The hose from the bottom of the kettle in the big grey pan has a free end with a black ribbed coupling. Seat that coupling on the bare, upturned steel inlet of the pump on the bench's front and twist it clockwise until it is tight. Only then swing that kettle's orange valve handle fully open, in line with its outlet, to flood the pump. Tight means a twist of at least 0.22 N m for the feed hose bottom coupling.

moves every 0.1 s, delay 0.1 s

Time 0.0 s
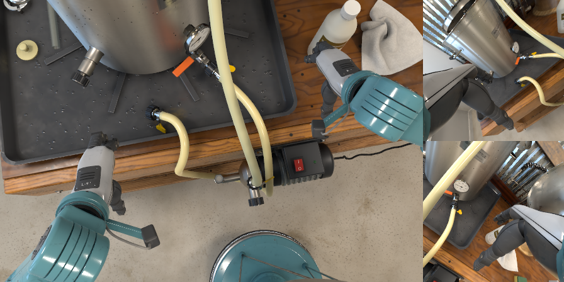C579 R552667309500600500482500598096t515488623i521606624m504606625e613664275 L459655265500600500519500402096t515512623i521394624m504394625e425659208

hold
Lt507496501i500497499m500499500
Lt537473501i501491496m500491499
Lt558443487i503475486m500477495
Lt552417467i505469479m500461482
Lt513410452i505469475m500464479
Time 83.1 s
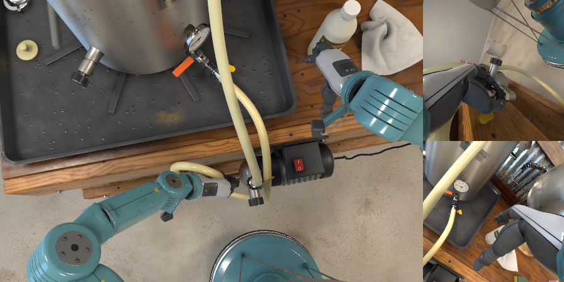C579 R552667309500600500482500598096t515488623i521606624m504606625e613664275 L505750270510593535402504518030t519476624i524431625m506430625e441651231

Lt492472490
L502501502500502500500
L502500502500504500500
L502500503500507499500
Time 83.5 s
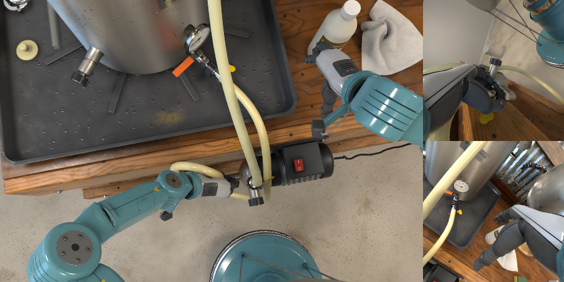C579 R552667309500600500482500598096t515488623i521606624m504606625e613664275 L505750270510593535402504519030t519476624i524431625m506430625e442651231

L502500504500509499500t491472490e503504503
L502500504501508500500
L502501504501505500500
Lt489472490
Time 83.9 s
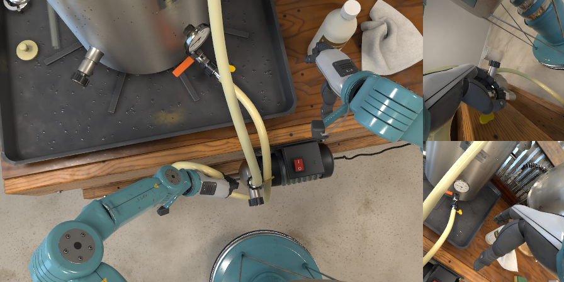C579 R552667309500600500482500598096t515488623i521606624m504606625e613664275 L505750270514593534404504528030t519476624i524431625m506430625e442651232

hold
L503500504
hold
L500500501500500500500
hold
L501500502t490472490i498510497
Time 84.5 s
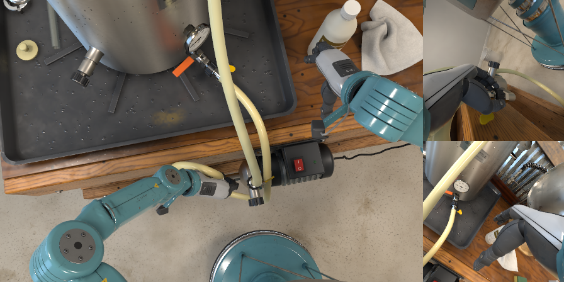C579 R552667309500600500482500598096t515488623i521606624m504606625e613664275 L504751269514593533404504528029t517475624i524433625m506428625e442651232

hold
L500500500500500500500
hold
Lt495474490i499507498m500516494
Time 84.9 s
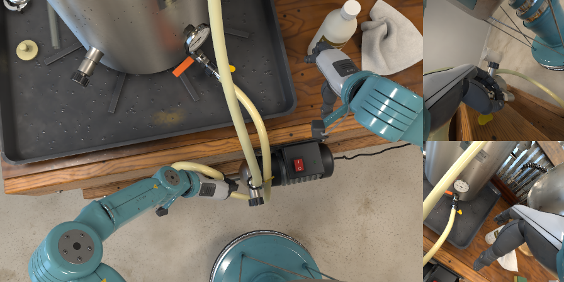C579 R552667309500600500482500598096t515488623i521606624m504606625e613664275 L504751268514593533404505528027t512474623i523436624m507428625e441652231

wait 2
Lt498487496i500503499m499508497
Lt500500501i499500500m499500500
Lt500501500i500499500m499499500
Lt499501500i500498500m500498500
